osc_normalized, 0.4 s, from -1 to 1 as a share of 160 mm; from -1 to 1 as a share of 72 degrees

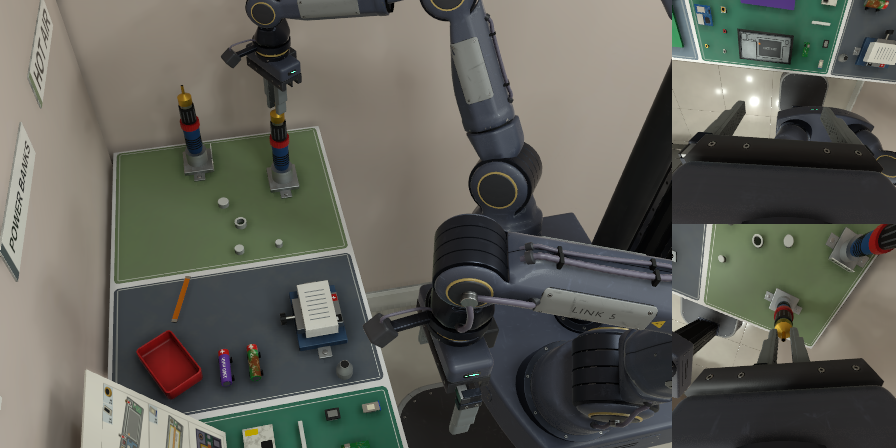R 428 -491 210, 1 0 -100, 48 -87 0, 17. L 332 216 336, 0 0 -100, 0 -100 0, 110. Base. Camera 538 574 1059, -14 -65 -75, -98 21 0

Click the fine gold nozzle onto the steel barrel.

[-0.001, -0.002, 0.090, 0.002, 0.000, 0.000, 0.61, -0.001, 0.001, 0.000, 0.000, 0.000, 0.000, -1.00, 0.000, 0.000, 0.000]
